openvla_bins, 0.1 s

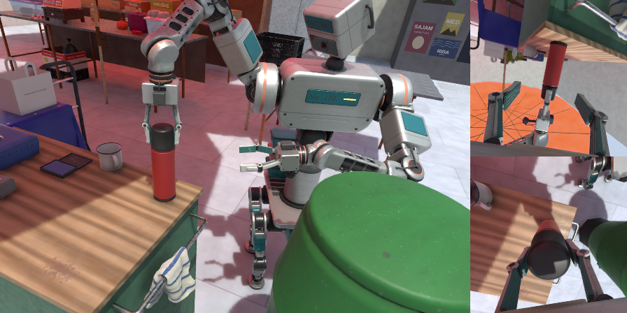R -224 -58 951, -9 86 50, 99 4 10, 71. L 25 5 1016, -100 5 2, 1 49 -87, 112. Camera 1510, 9 -86 -50

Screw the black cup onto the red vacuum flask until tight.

129 123 125 128 128 128 108 128 128 128 128 128 128 198
